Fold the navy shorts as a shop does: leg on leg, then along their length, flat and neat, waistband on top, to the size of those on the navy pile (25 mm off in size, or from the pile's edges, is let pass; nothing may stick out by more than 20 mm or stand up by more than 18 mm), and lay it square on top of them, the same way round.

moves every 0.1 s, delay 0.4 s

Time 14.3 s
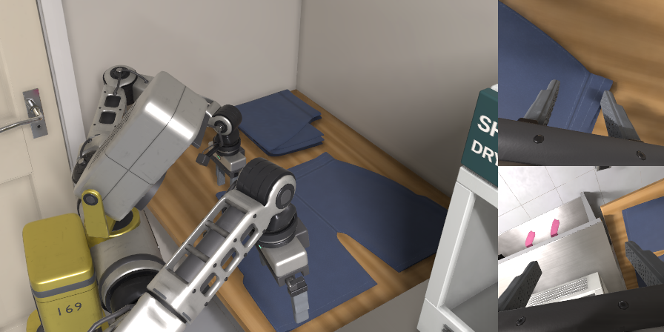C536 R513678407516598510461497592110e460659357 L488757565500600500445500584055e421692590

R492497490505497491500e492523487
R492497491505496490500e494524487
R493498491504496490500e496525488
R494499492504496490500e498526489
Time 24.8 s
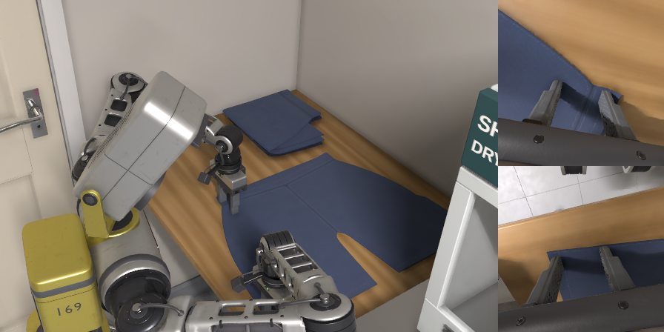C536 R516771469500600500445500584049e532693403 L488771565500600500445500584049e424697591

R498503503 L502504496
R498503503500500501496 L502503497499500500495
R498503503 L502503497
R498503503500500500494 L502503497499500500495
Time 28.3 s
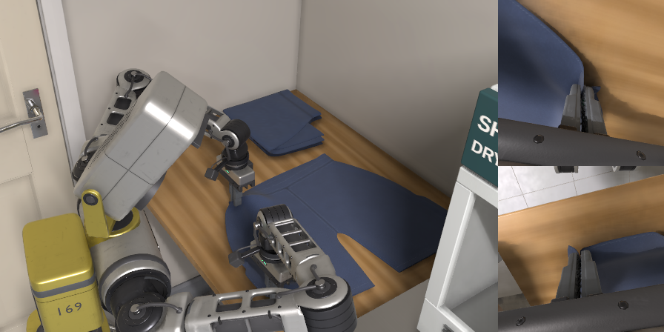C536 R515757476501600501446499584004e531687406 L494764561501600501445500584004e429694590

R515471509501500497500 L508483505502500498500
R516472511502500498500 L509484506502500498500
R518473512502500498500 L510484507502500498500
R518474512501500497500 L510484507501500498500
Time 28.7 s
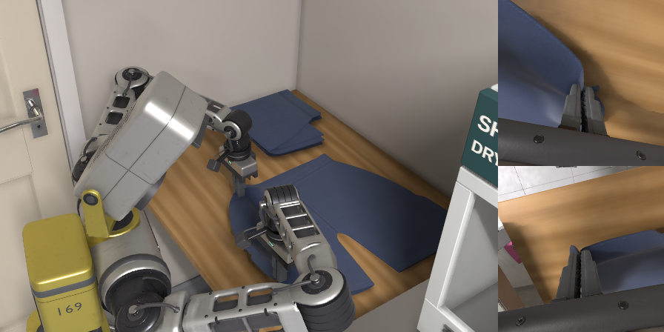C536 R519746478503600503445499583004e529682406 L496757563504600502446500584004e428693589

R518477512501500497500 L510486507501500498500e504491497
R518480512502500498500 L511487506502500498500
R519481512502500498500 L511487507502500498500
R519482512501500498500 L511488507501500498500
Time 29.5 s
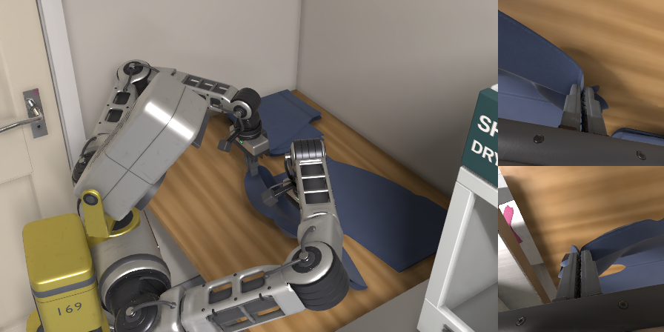C536 R534724488509599507445499583004e526675413 L505744568510599507445499584004e431687587

R516490511 L509492506501500499500
R515492510501500499500 L509493506501500499500
R514494508501501498500e496496509 L508495506501500499500
R512494507 L507496504501500499500
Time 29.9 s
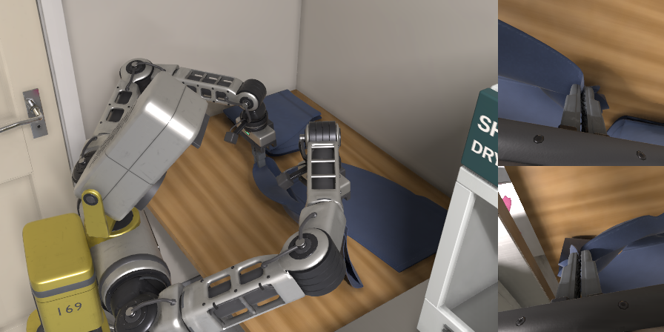C536 R542717493511599508445499583004e525674419 L509740571512599508446500584004e434686587

R506496505 L504497502
hold
hold
L500500500
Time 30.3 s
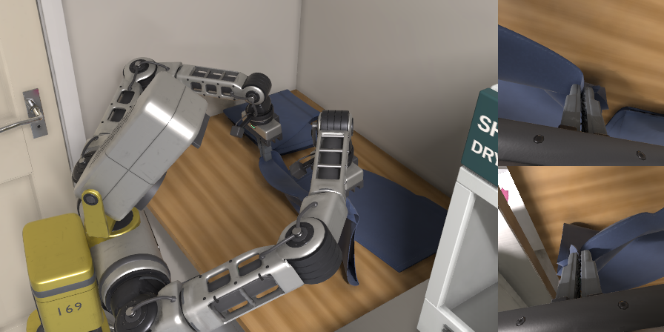C536 R549713498513599509445500584004e524673424 L514736574514599509445500584004e436685586

hold
hold
hold
hold
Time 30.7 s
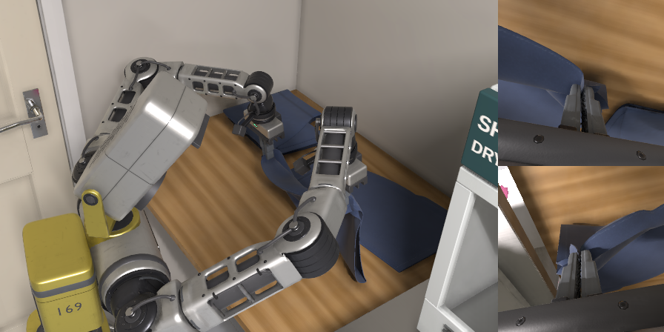C536 R551712499514599509446500584004e524673426 L515735574514599510445500584004e437685585

hold
hold
hold
hold
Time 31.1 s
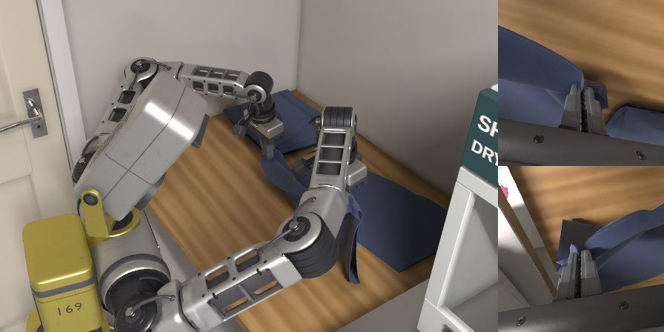C536 R551712499514599509446500584004e524673426 L515736574514599510445500584004e437685585

hold
hold
hold
hold
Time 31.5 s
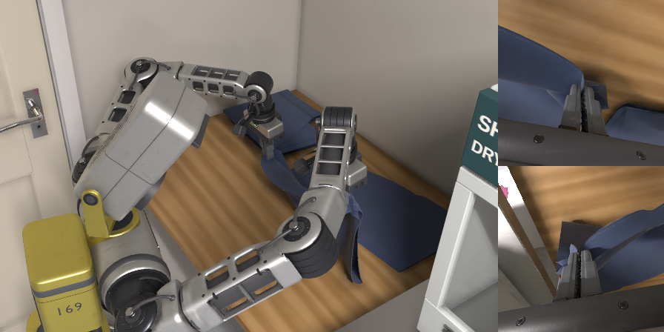C536 R551712499514599509446500584004e524673426 L515736574514599510445500584004e437685585

R501500498 L502500499 B500500501
B500500503
R501500498 L502500498500501500500 B500500506
R501499497 L502500498 B500500508
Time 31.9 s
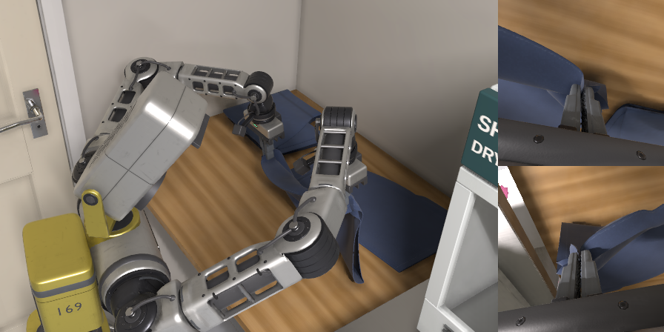C536 R551712499514599509446500584004e524673426 L515736574514599510445500584004e437685585

R501499495500501500500 L504500497500501500500 B500500510
R502500493501502500500 L506499496500501500500 B500500511
R503500492500502500500 L508499494500502500500 B500500513
R503500491500502500500 L509500493500503500500 B500500515
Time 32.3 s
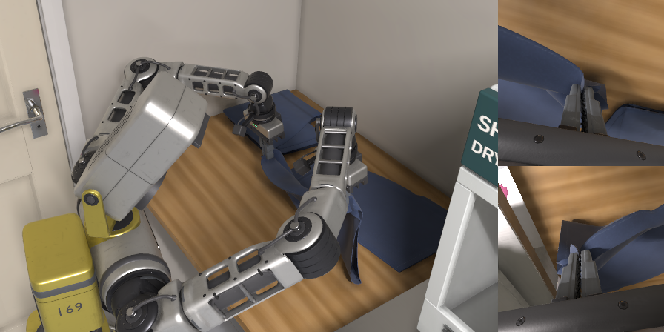C536 R551712499514599509445500583004e524673426 L514736575514599510445500584004e436684585

R503499489500503500500 L510500493500503499500 B500500517
R504499487500503500500 L511500492500503499500 B500500518
R504500486500503500500 L512500490500503500500 B500500519
R505500485500503500500 L514500489500503500500 B500500520
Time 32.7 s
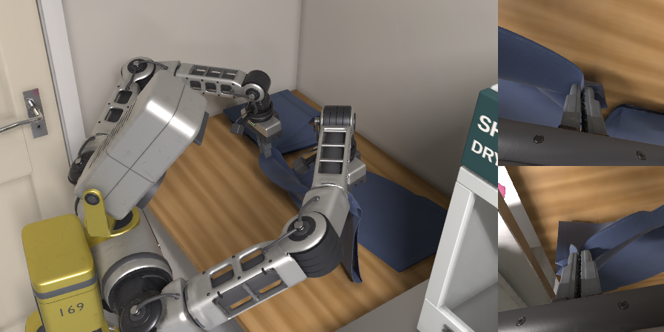C536 R550712501514599510444499583004e526673427 L513735576514599510444500583004e435684585

R506500484500504500500 L515500489500503500500 B500500522
R506500483500504500500 L516499488500504500500e516495493 B500500523
R505500482500504500500 L517499488501504500500e516494492 B500500523
R506499481500504500500 L517500487501504500500 B500500523
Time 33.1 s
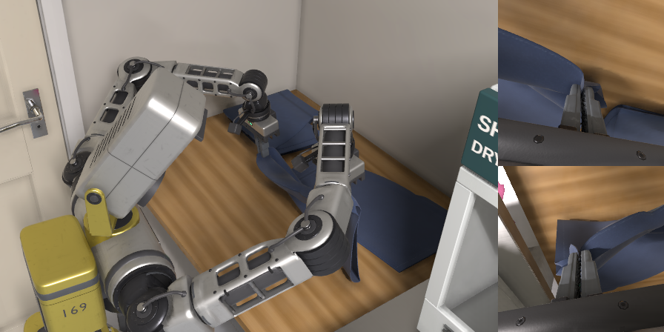C536 R550712502514599510443499582004e529673427 L512736577514599510443500582004e433683583

R507499481500504500500 L518500487500505500500 B500500523
R506500481500505500500 L519500487500505499500 B500500523
R506500481500505500500 L518500486500504499500 B500500523
R507499481500504500500 L518499487500504500500 B500500523
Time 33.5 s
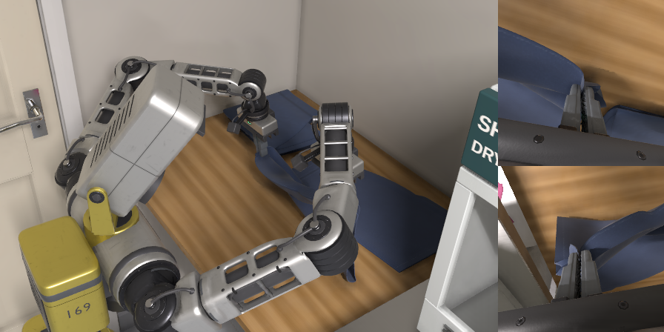C536 R549712503514599510442499582004e532673428 L511735578514599510442500582004e431682581

R507499481499504500500 L518500487500505500500 B500500522
R506500481499504500500 L518500487500505500500 B500500521
R506500481500504500500e500499482 L517499487500504500500 B500500521
R506500482500505500500 L517500487500504500500 B500500520
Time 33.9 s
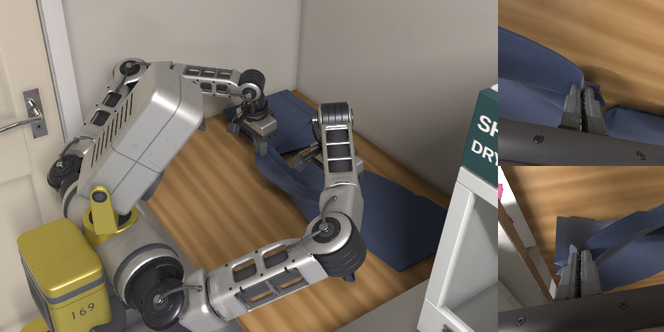C536 R549712504514599511442499582004e536674428 L510736578514598510442500582004e431682578

R505500483500504500500 L516500488500504499500 B500500518
R506500483500504500500 L515500489500504499500 B500500516
R505500484500504500500 L515499490500503500500 B500500515
R504500486500503500500 L514500490500503500500 B500500513
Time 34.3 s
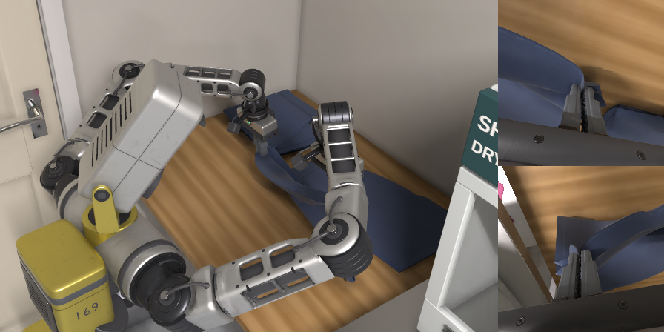C536 R550712504514599510442500581004e538674428 L511736578514599510443500582004e431682575

R504500488500503500500 L512500491500503500500 B500500511
R504499489 L510500492501503500500 B500500510
R503499490500502500500 L508500493 B500500508
R503500491500502500500 L507500495500502499500 B500500505
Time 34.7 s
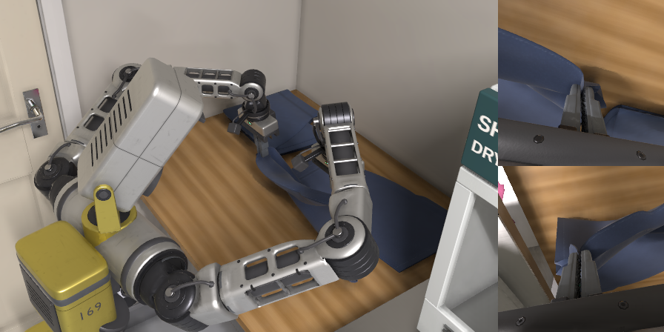C536 R550712503514599510443500582004e541675427 L511736577514598510443500582004e432683572

R502500493500502500500 L506499496 B500500503
R502500495 L505499496500501500500
R501500496 L504500497
R501500497 L503500498500501500500
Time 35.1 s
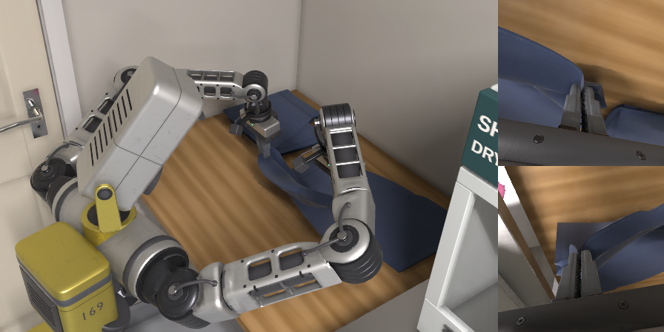C536 R550712501514599510444499583004e542676426 L513736576514598510444499583004e433683570

R501499498500501500500 L502500499
hold
R500500500
hold
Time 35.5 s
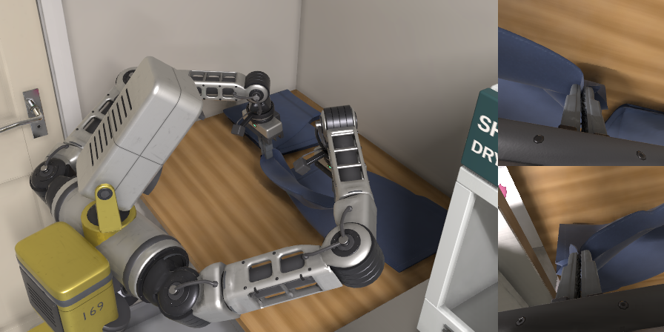C536 R551712499514599510445499583004e542677424 L514736575514598510445500583004e434683569

hold
hold
R506500503501500499500 L501501500
R512500506501500498500 L503502500501500499500
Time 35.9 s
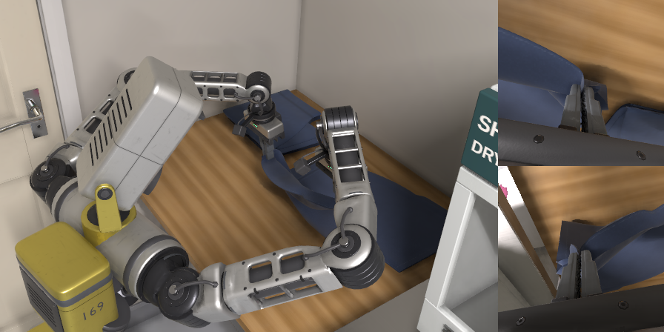C536 R551712499514599510446499584004e542677424 L515736574515598510445500584004e435683569

R515502508501500498500 L504504500
R517502509502500497500 L504505500501500499500
R520503510502500497500 L504505500501500498500
R521504511502500497500 L505504500501500498500
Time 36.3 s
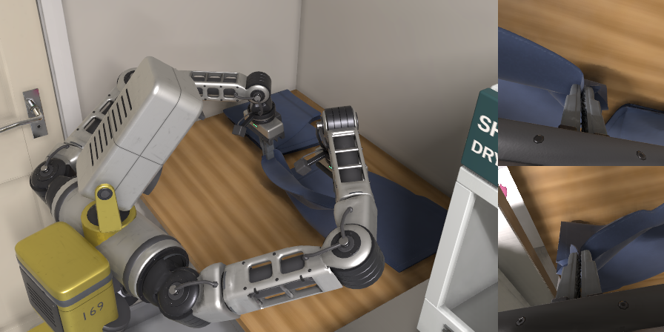C536 R551712499514599510445499584004e543677424 L515736574515598510445500584004e435683569

R522505512502500496500 L505505501501500498500
R522505511502500496500 L505505500
R522506511502500497500 L505505500501500498500
R521507510502500497500 L505504500
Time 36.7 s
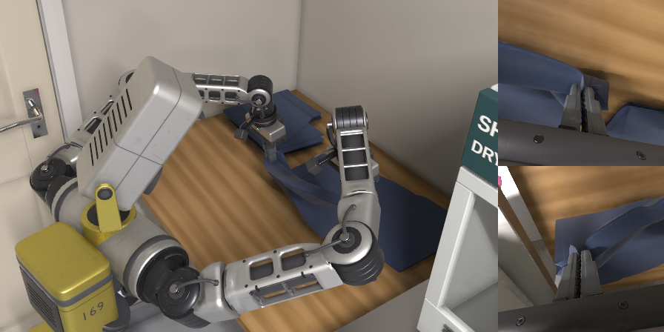C536 R560713503518598512446499584004e543678427 L517738574517598511445500584004e435684569

R519508509 L504504500501500499500
R518507508501500498500 L505504500501500499500
R515507508501500498500 L504504501501500498500
R512505506501500498500 L503503501
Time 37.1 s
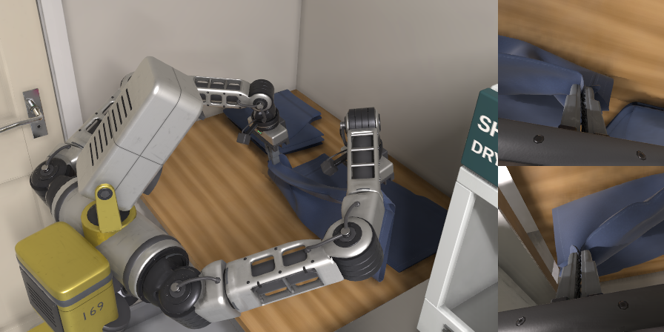C536 R569716508522596515446500584004e544680431 L519740575519597512445500584004e436686569

R506503503501500499500
hold
hold
R500499500
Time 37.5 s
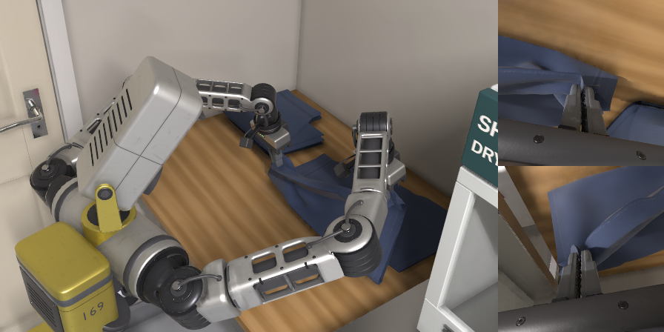C536 R577719512525596516445500584004e544682435 L521742575521597514445500584004e437686568

L500500500
hold
hold
hold
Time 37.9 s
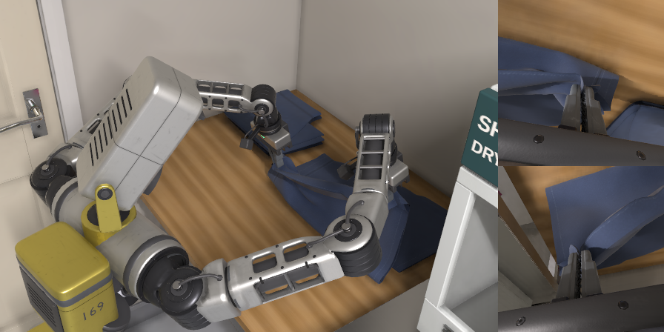C536 R579720513526595517445500584004e545682436 L522742575522597514445500584004e438687568

hold
hold
hold
hold
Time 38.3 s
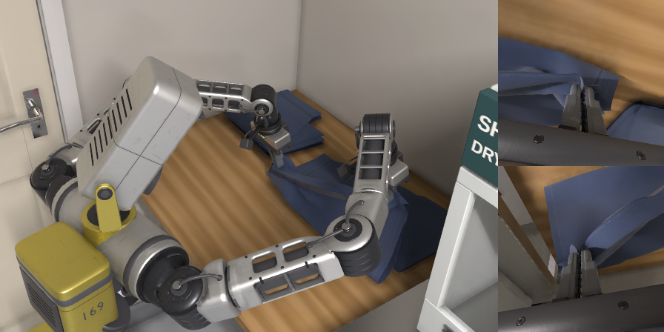C536 R579720513526595517445500584004e545682436 L522742575522597514445500584004e438687568

hold
hold
hold
hold
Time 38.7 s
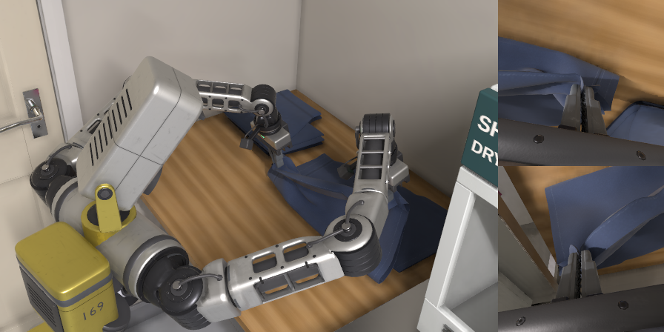C536 R579720513526595517445500584004e545682436 L522742575522597514445500584004e438687568

hold
hold
B502500500
B509500500
B515500500
B513500500
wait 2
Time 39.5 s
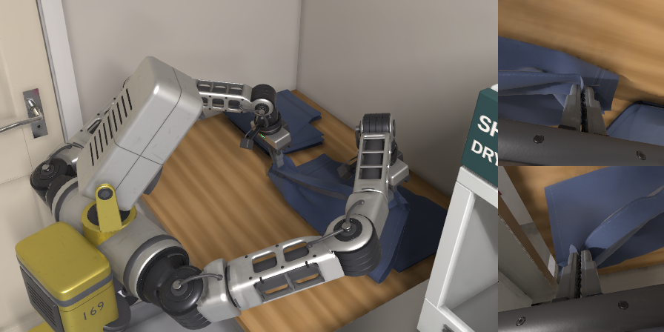C536 R579720513526595517445500584004e545682436 L522742575522597514445500584004e438687569

L499499499 B500500500
B502500500
B504500500
B505500500
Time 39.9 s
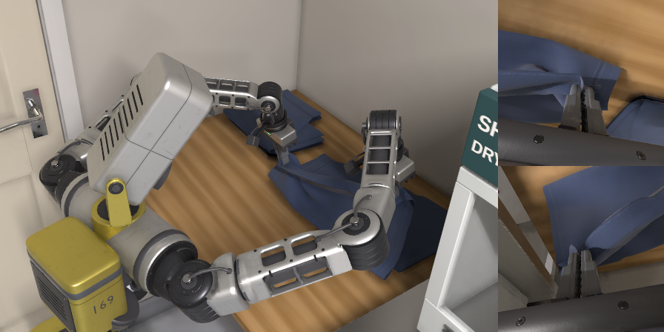C536 R583720517526595517445500584004e548682440 L525742578522597514445500584004e441687572

B506500500
B506500500
B507500500
B508500500
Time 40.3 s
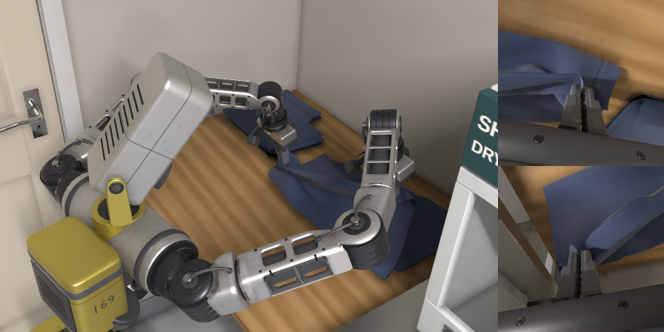C536 R583720517526595517445500584004e549682440 L526742579522597514445500584004e442687572

B508500500
B509500500
B509500500
B510500500
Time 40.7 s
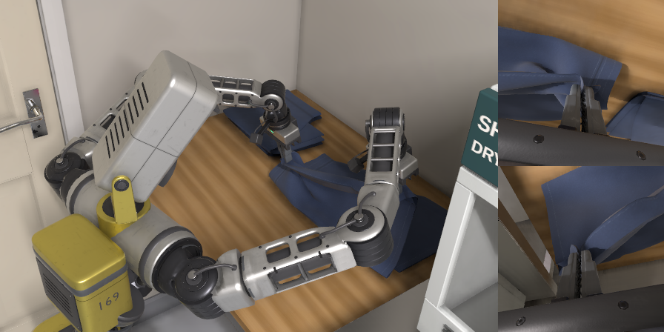C536 R585720519526595517445500584004e551682442 L528742581522597514445500584004e444687574

B510500500
B510500500
B510500500
B511500500
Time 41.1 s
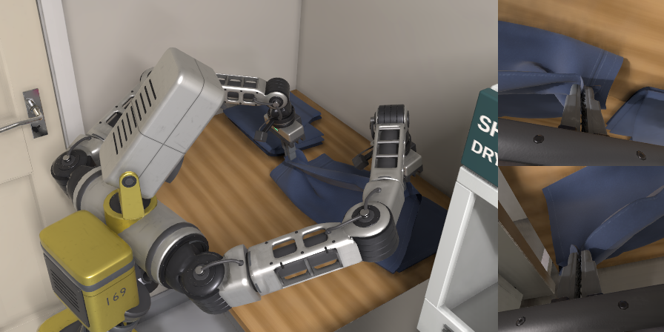C536 R588720522526595517445500584004e554682445 L531742584522597514445500584004e446687577

B511500500
B510500500
B510500500
B510500500
